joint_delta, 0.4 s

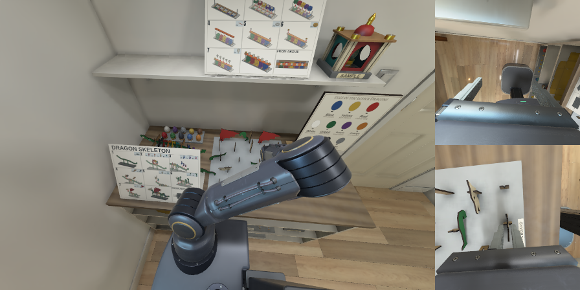R joints 11 -48 -109 112 -65 41 -86, -251 -442 78, -17 0 -99, 1 100 0, 16. L joints -15 12 2 98 -20 77 23, 408 176 323, 0 0 -100, 0 -100 0, 110. Torso joints 531. Base. Head -86 49. Camera -24 -77 761, 5 -65 -76, -100 -7 0

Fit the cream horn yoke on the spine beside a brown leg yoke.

R451481444499445467555500 B500500500 E500500
